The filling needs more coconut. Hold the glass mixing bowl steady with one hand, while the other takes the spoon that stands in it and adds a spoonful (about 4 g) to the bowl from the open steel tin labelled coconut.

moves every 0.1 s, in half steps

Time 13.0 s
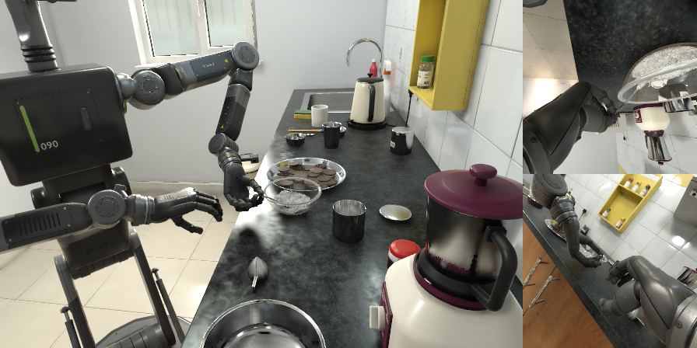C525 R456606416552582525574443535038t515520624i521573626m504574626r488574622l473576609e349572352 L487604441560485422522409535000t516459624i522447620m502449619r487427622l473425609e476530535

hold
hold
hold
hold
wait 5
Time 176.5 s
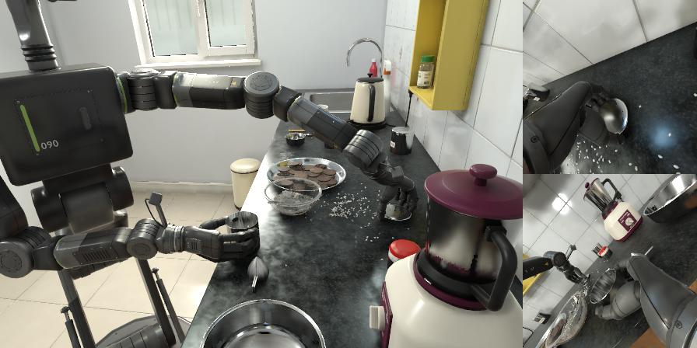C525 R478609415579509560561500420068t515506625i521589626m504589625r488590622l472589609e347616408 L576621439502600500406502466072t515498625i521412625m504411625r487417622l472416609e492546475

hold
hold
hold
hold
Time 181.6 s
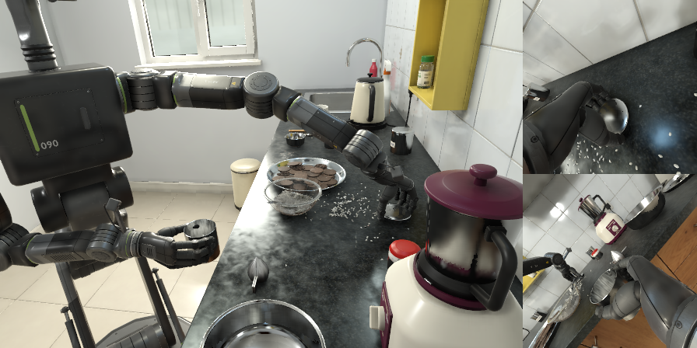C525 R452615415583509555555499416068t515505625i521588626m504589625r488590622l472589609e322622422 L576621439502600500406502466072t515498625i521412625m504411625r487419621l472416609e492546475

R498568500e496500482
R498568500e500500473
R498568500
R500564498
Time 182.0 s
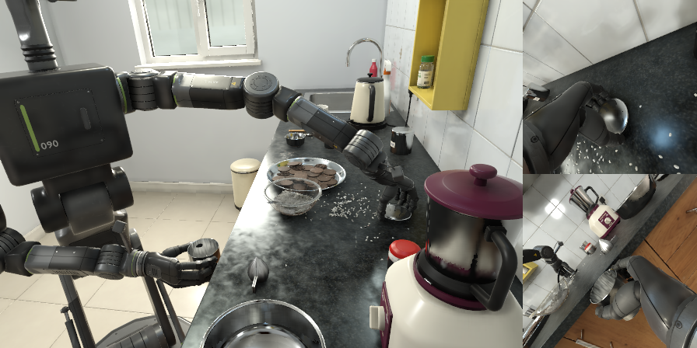C525 R453630415583509555555500416068t515505625i521588626m504589625r488590622l472589609e322622416 L576621439502600500406502466072t515498625i521412625m504411625r487419621l472416609e492546475

R503552497
R509538496
R518520496e526494478 L498496500500500502500
R524504497 L498496500501500504500
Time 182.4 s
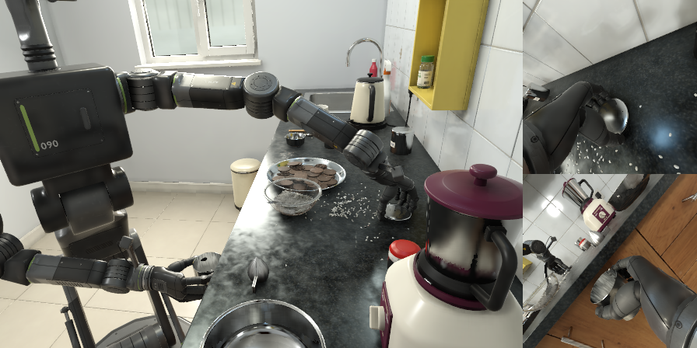C525 R455639414583508555555500416068t515505625i521588626m504589625r488590622l472589609e326621410 L577621439501600500406501466072t515498625i521412625m504411625r487419621l472416609e491546475

R526496496 L500494500502500508500
R523496495 L500494500504500509500
R518496496 L498494498504500507500
R512496497 L496494499501500506500
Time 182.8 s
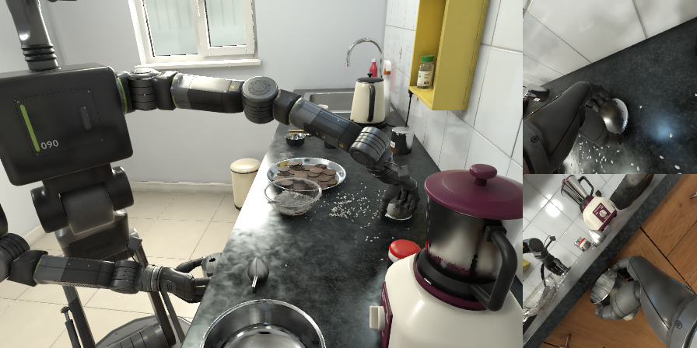C525 R460639414583509555555500416068t515505625i521588626m504589625r488590622l472589609e331620408 L577621439496600502406497466072t515498625i521412625m504411625r487419621l472416609e490548470

hold
hold
hold
hold
hold
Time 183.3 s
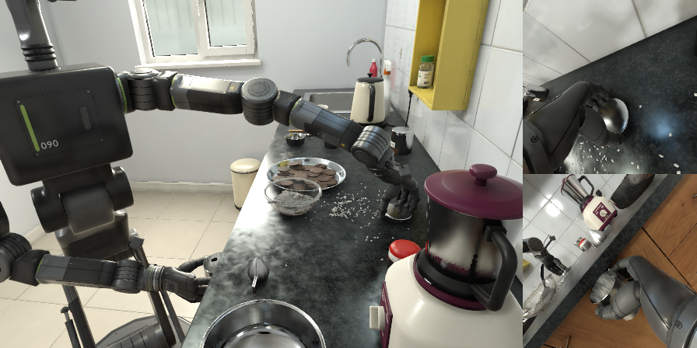C525 R461639414583509555555500416068t515505625i521588626m504589625r488590622l472589609e332620409 L577620439494600502406495466072t515498625i521412625m504411625r487419621l472416609e490549469

Rt502522499m500494500
hold
hold
hold
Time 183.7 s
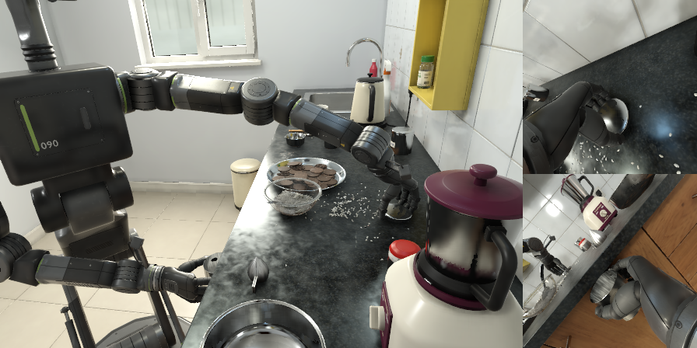C525 R461639413583509555555500416068t516506625i520588626m504589626r488590622l472589609e332620409 L577620439494600502406495466072t515498625i521412625m504411625r487419621l472416609e490549469

hold
hold
hold
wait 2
L496498501
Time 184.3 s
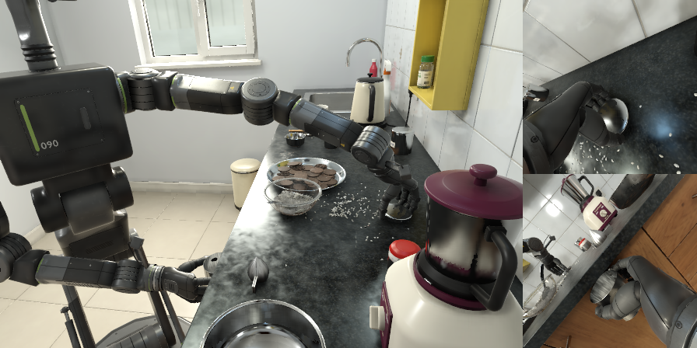C525 R461639413583509555555500416068t516506625i520588626m504589626r488590622l472589609e332620409 L577620439494600502406495466072t515498625i521412625m504411625r487419621l472416609e490549469

L494498501
Rt500522498r500496500 L486500503
L477500507502502498500
L470498511502506500500
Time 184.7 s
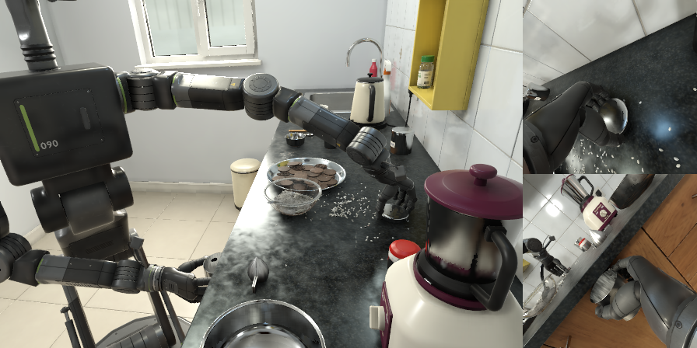C525 R461639413583509555555500416068t516506625i520588626m504589626r487589622l472589609e332620409 L574621440495600503406497467072t515498625i521412625m504411625r487419621l472416609e491547473

L466498512500506500500
L463496510498506500500
L461496509498508502500
L461498509498508502500
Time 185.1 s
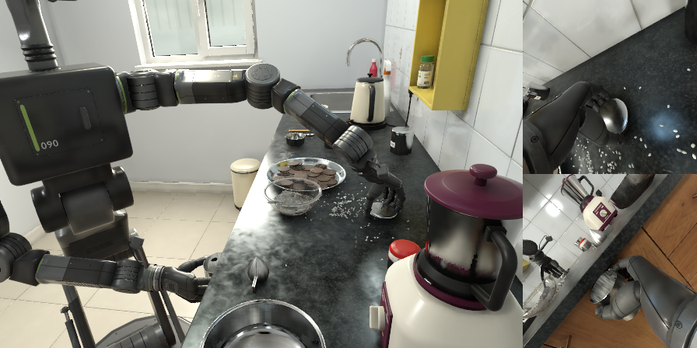C525 R461639414583509555555500416068t516506625i520588626m504589626r487589622l472589609e332620409 L567621442495600503404496472072t515498625i521412625m504411625r487419621l472416609e492542484

L461498509496506501500
L459498509496504501500
L459498507496504501500
L458498503496504501500
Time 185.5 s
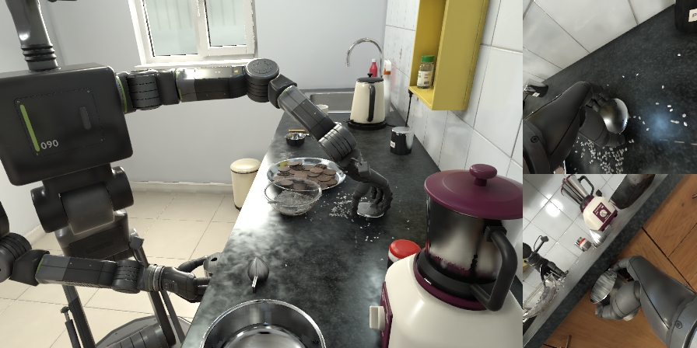C525 R461639414583509555555500416068t516506625i520588626m504589626r487589622l472589609e332620409 L559621443495600500403495475072t515498625i521412625m504411625r487419621l472416609e492540494

L459498499496502501500
L457498493494502501500
L458498487494504499500
L459498482496504499500
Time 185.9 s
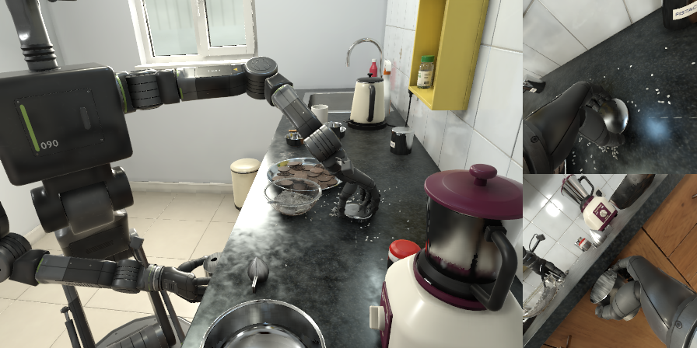C525 R461639414583509555555500416068t516506625i520588626m504589626r487589622l472589609e332620409 L551620441496600496403495477072t515498625i521412625m504411625r487419621l472416609e491539500

L460498476498506498500t502468497r501502500
Rt499522498 L461498472498508498500
L460498468497508497500
L464498465498512498500
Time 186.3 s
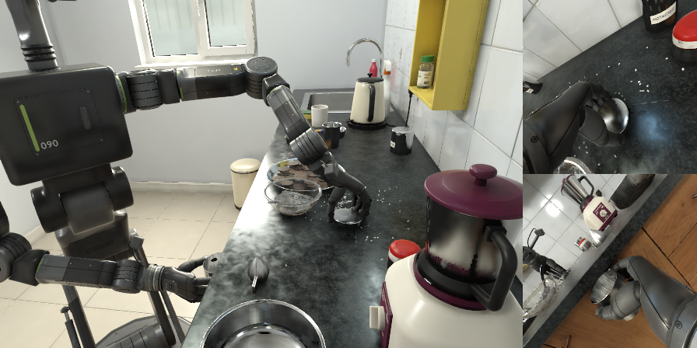C525 R461639414583509555555500416068t515506624i520588626m504589626r487589622l472589609e332620409 L543620435498600495402497483071t516498625i521411625m504411625r488418621l472416609e491539501

L465498461498514498500
L464498459498516498500
L464498457498518498500
L463498453498520500500
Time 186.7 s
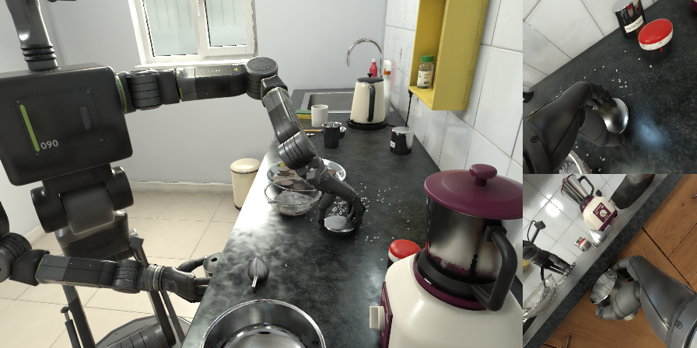C525 R461639414583509555555500416068t515506624i520588626m504589626r487590622l472589609e332620409 L536620427498600494400497495071t516498625i521411625m504411625r488418621l472416609e492539498

L463498451500520500500
L463496451500522500500
L464496457500522500500
L474496473500516500500
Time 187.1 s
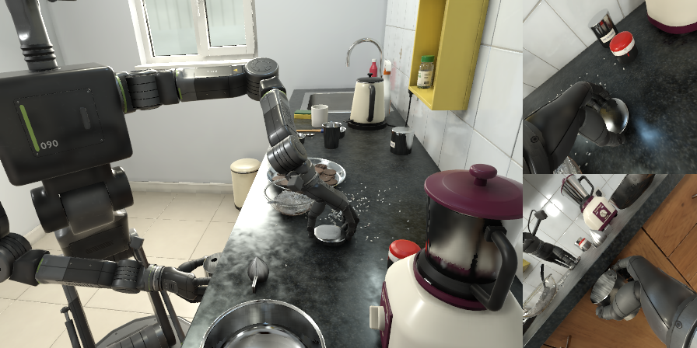C525 R461639413583509555555500416068t515506624i520588626m504589626r487590622l472589609e332620409 L529620417497600495401497510071t516498625i521411625m504411625r488418621l472416609e492539494

L488498490
Lt500469497m501509499r500503500
hold
hold
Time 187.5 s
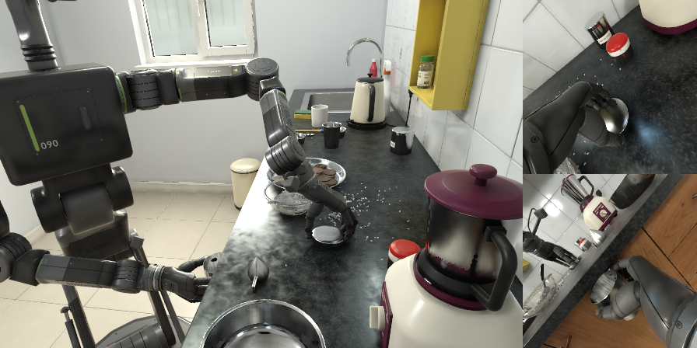C525 R461639414583509555555500416068t515506624i520588626m504589626r487590622l472589609e332620409 L528620417497600495401497512072t515498625i521411625m504411625r487418621l472416609e492539494

hold
hold
hold
Rt501522498r501496500
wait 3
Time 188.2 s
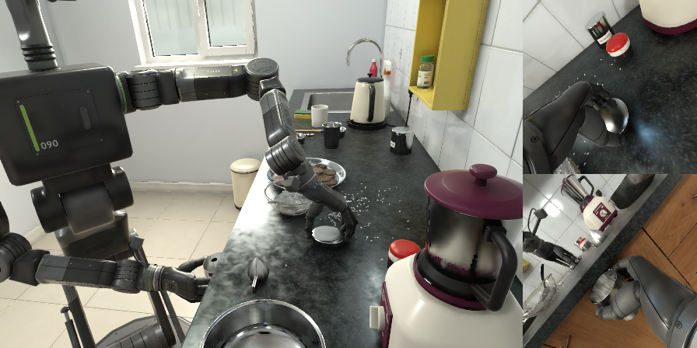C525 R461639414583509555555500416068t515506624i520588626m504589626r488590622l472589609e332620409 L528620417497600495401497511072t515498625i521411625m504411625r487418621l472416609e492539494

hold
L498492500
L500486500
L506480499500496500500
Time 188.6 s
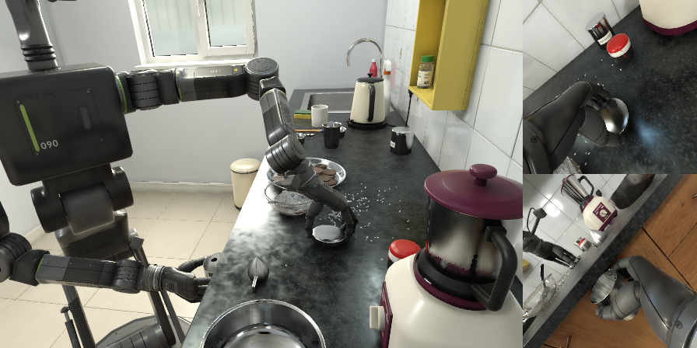C525 R461639414583509555555500416068t515506624i520588626m504589626r488590622l472589609e332620409 L528619417497600495401497512072t515498625i521411625m504411625r487418621l472416609e492539494

L514478499500490498500
L529482500502482498500
L543488499503476497500
L553494499504472499500
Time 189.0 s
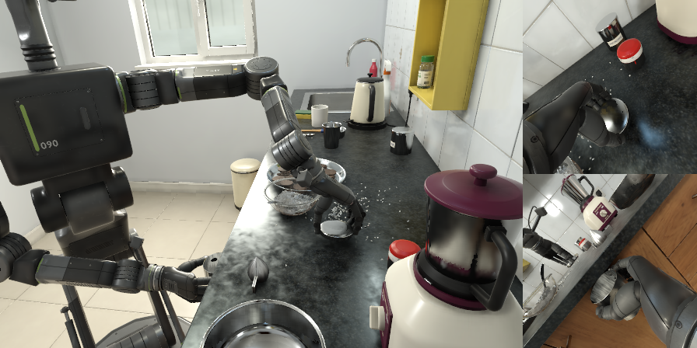C525 R461639414583509555555500416068t515506624i520588626m504589626r488590622l472589609e332620409 L534616417498600495400498500072t515498624i521411625m504411625r487418621l472416609e492538491

Rt502522499i501489500m500494499 L557496500503468497500
L558498502503468497500
L553496501503468497500
L553496501503470497500
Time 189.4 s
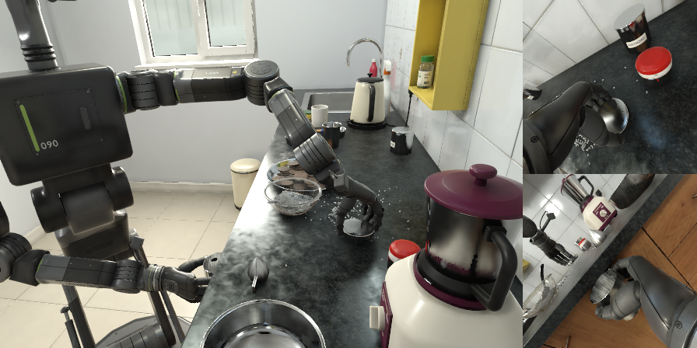C525 R461639414583509555555500416068t516506624i521588626m504589625r488589622l472589609e332620409 L547616417500600498403499477072t515498624i521411625m504411625r487418621l472416609e492539481

L549496501503472497500
L537498502503478497500
L525496501503484497500
L510496500
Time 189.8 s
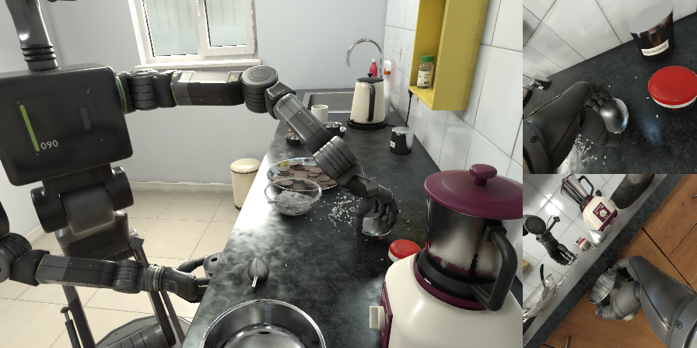C525 R461639413583509555555500416068t516506624i521588626m504589625r488589622l472589609e332620409 L555616417501600500407501462072t515498624i521411625m504411625r487418621l472416609e491542471

L500496500500498498500
hold
hold
L498496500
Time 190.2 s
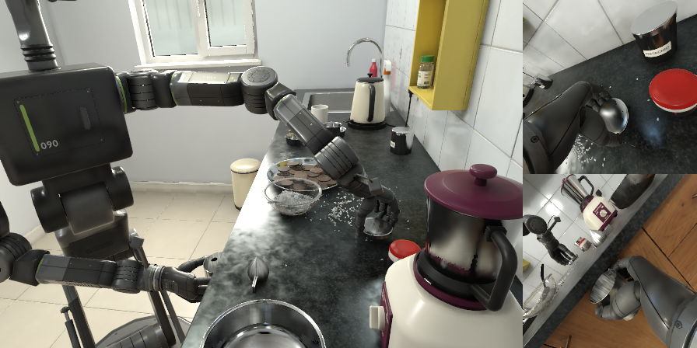C525 R461639414583509555555500416068t516506624i521588626m504589625r488589622l472589609e332620409 L556616417502600500408502460072t515498624i521411625m504411625r487418621l472416609e491542471

hold
hold
hold
hold
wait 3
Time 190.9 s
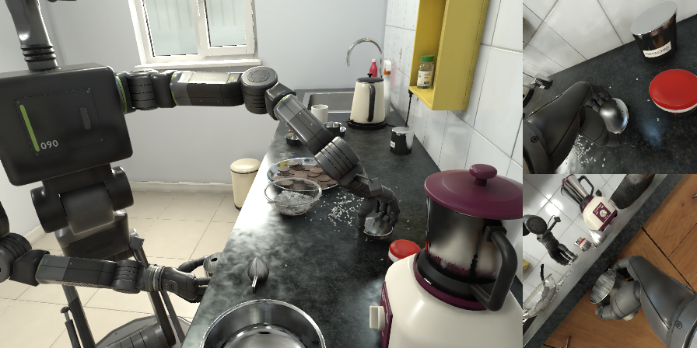C525 R461639413583509555555500416068t516506624i521588626m504589625r488589622l472589609e332620409 L556616417502600500408502460072t515498624i521411625m504411625r487418621l472416609e491542471

hold
L496498501
L496502501
L497510503
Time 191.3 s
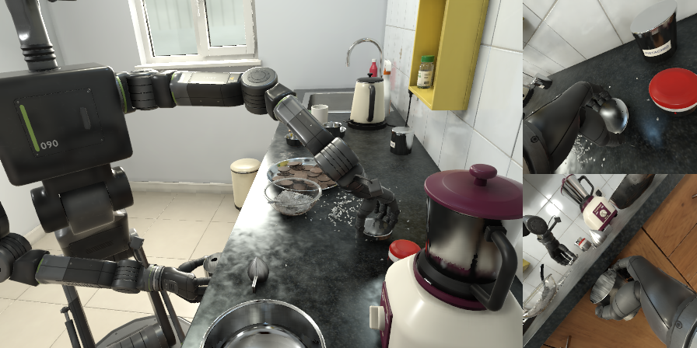C525 R461639413583509555555500416068t516506624i521588626m504589625r488589622l472589609e332620409 L556617417502600500408502460072t515498624i521411625m504411625r487418621l472416609e491542471

L498512502
L498510500
L496506501502502500500
L496502501
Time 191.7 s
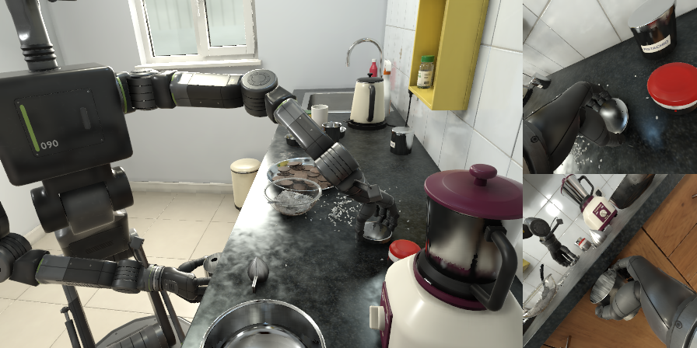C525 R461639413583509555555500416068t516506624i521588626m504589625r488589622l472589609e332620409 L556620418502600501408502461072t515498624i521411625m504411625r487418621l472416609e491544470

L498498500500500500500
L498496500
hold
hold
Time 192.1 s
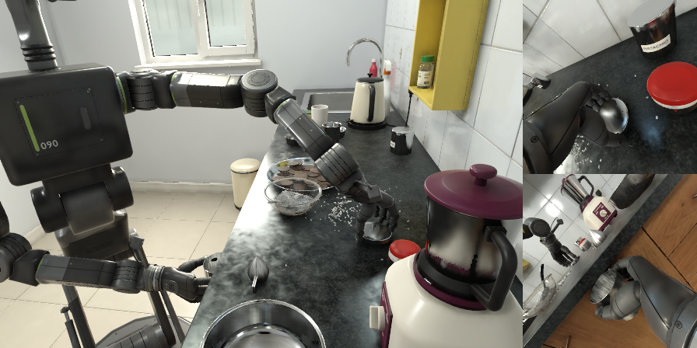C525 R461639413583509555555500416068t516506624i521588626m504589625r488589622l472589609e332620409 L556620417502600501408502461072t515498624i521411625m504411625r487418621l472416609e491544470

hold
L498498500
L498500500
L496502501
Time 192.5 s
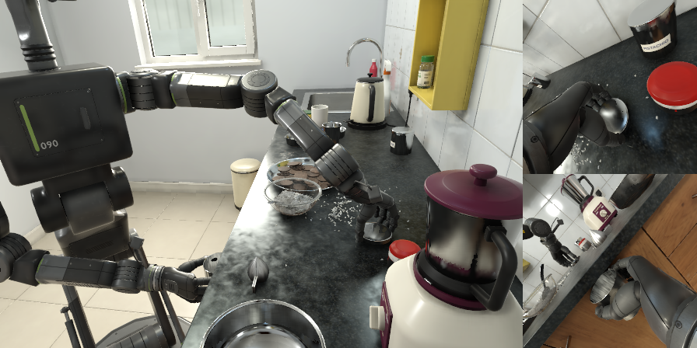C525 R461639413583509555555500416068t516506624i521588626m504589625r488589622l472589609e332620409 L556620417502600500408502461072t515498624i521411625m504411625r487418621l472416609e491544470

L496502501
L496502501
hold
L498500500
Rt500522499i499488500 L498500500
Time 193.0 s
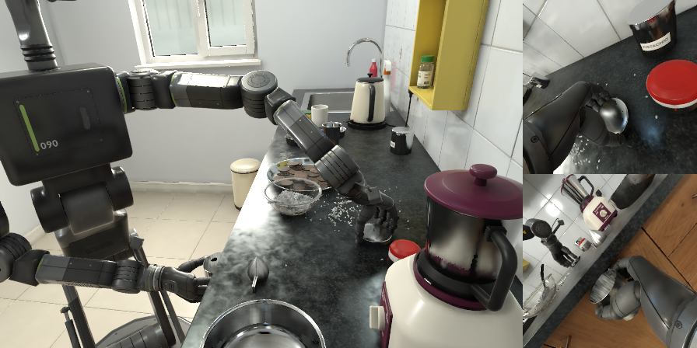C525 R461639413583509555555500416068t516506624i521588626m504589625r488589622l472589609e332620409 L556621417502600500408502461072t515498624i521411625m504411625r487418621l472416609e491544469

hold
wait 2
L494500501
L487500499500504500500
L479500496500506500500
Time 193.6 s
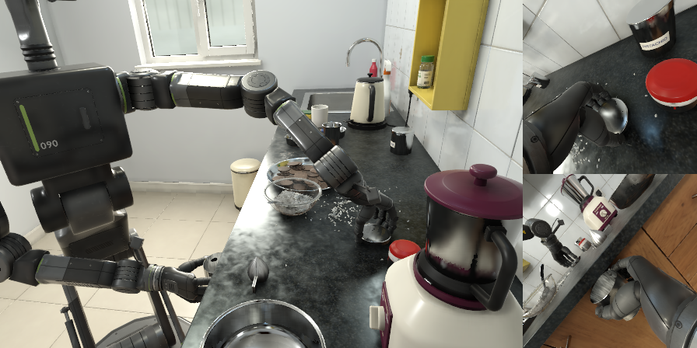C525 R461639413583509555555500416068t515505625i521588626m504589625r488589622l472589609e332620409 L555621417502600500408502462072t515498624i521411625m504411625r487418621l472416609e491544470

L476500495502508500500
L474502495502508500500
L475502497500508500500
L475502497500508500500
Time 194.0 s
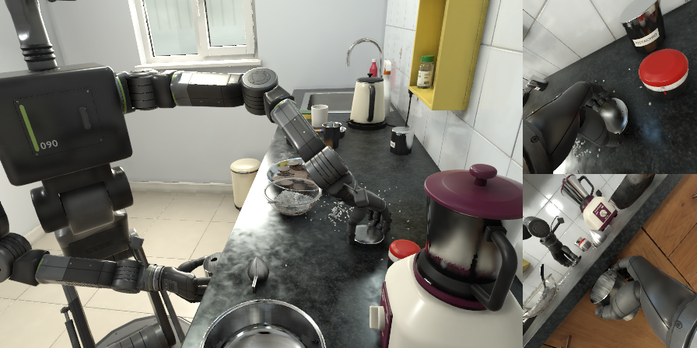C525 R461639414583509555555500416068t515505625i521588626m504589625r488589622l472589609e332620409 L551621416502600501406502467072t515498624i521411625m504411625r487418621l472416609e491543473

L475502497500510500500
L474502495500510500500
L474502495500510500500
L474502495500510500500
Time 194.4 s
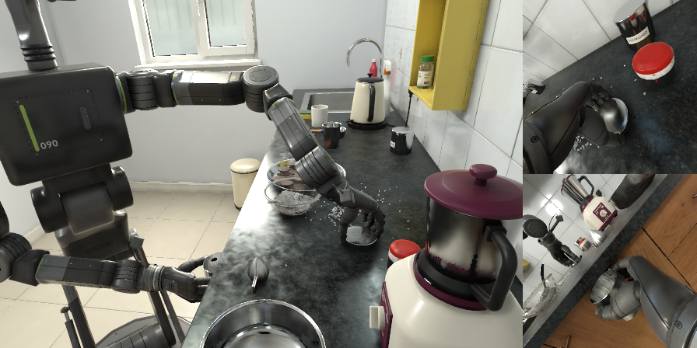C525 R461639414583509555555500416068t515505625i521588626m504589625r488589622l472589609e332620409 L546621415502600500404502473072t515498624i521411625m504411625r487418621l472416609e492542476

L472502496500510500500
L475502497500508500500
L475502497500508500500
L475504497500508502500
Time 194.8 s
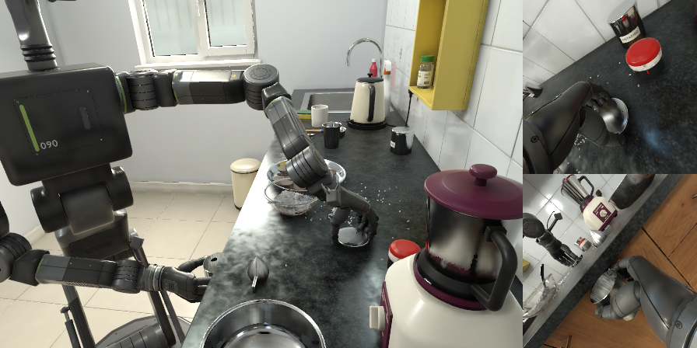C525 R461639414583509555555500416068t515505625i521588626m504589625r488589622l472589609e332620409 L542621415502600500402502479072t515498624i521411625m504411625r487418621l472416609e492541478

L474502495502510502500
L474502495502510500500
L475502497500508500500
L477504499500506500500
